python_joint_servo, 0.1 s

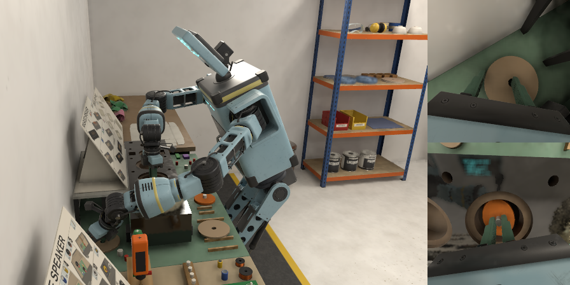R joints 111 -10 -98 76 89 -82 72, 427 136 120, -1 0 -100, -26 97 0, 13. L joints 86 47 -73 54 102 -51 128, 654 405 21, 39 -36 -85, -71 -71 -2, 58. Torso joints 424. Base. Camera 556 1639 835, -23 -91 -34, -97 24 3
right.servo_j([1.941, -0.175, -1.716, 1.328, 1.551, -1.430, 1.249])
right.gripper.move(0.013)
left.servo_j([1.496, 0.826, -1.275, 0.939, 1.772, -0.894, 2.241])
left.gripper.move(0.058)
torso.move(0.424)
base.move(0.000, 0.000, 0.000)

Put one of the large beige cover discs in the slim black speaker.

right.servo_j([1.941, -0.174, -1.716, 1.328, 1.550, -1.429, 1.248])
right.gripper.move(0.026)
left.servo_j([1.498, 0.821, -1.275, 0.931, 1.773, -0.900, 2.241])
left.gripper.move(0.042)
